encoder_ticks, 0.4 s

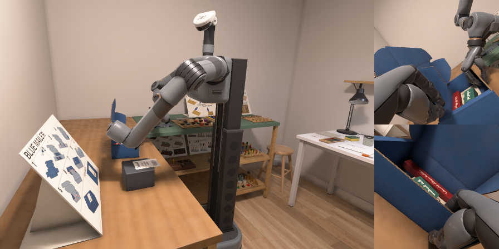R joints 44 51 -96 119 -5 -74 107, 440 -68 19, 10 0 -99, 99 0 10, 0, tips 17 39 123, 24 53 125, 6 53 124, -13 53 120. L joints 69 64 -113 84 24 54 40, 541 133 120, 5 -59 -81, -7 80 -59, 0, tips 17 -40 123, 24 -52 124, 6 -50 125, -13 -52 121. Torso joints 750. Base. Camera 520 1146 452, -29 -92 -25, -95 29 4
2544,2623,960,3404,1995,1209,3264,0,17,39,123,24,53,125,6,53,124,-13,53,120,2829,2774,760,2998,2319,2665,2498,0,17,-40,123,24,-52,124,6,-50,125,-13,-52,121,750,0,0,2048

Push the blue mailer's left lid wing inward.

2536,2610,956,3374,1990,1225,3268,0,21,64,112,23,37,118,6,46,121,-13,51,119,2829,2768,759,2987,2320,2670,2502,0,17,-44,122,24,-50,123,6,-49,124,-14,-52,121,749,0,0,2048
